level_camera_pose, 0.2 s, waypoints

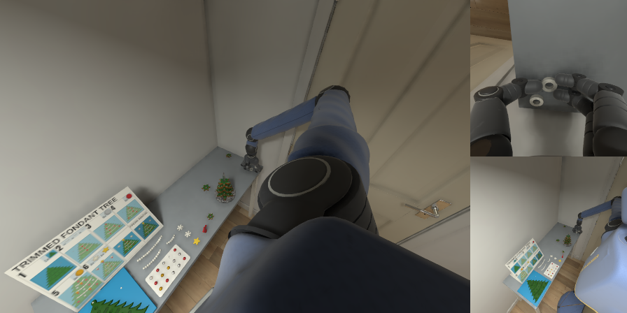R 124 895 814, 8 98 18, -88 -1 48, 18, tips 0 -22 158, 15 19 158, -15 19 161. Base. Head -55 43. Camera 899, 0 68 73, 100 0 0
R531724453508598518412499548018t500500500i500500500m500500500 B500500500 E500500

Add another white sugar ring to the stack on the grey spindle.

R531723453509598518412499548003t500503499i500497500m500495498
